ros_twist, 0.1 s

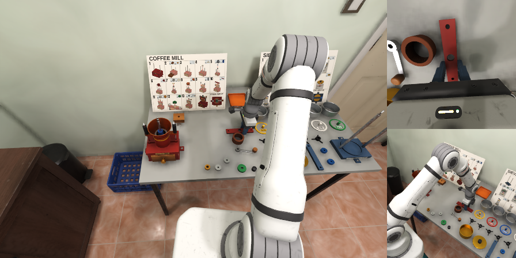R 599 -56 12, 0 0 -100, 99 14 0, 28. Base. Camera 0 156 731, 63 5 -78, 8 -100 0

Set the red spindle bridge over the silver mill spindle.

twist: {linear: {x: 0.001, y: 0.005, z: 0.043}, angular: {x: 0.00, y: 0.00, z: 0.00}}
gripper: {position: 0.017}
cmd_vel: {linear: {x: 0.000, y: 0.000}, angular: {z: 0.00}}
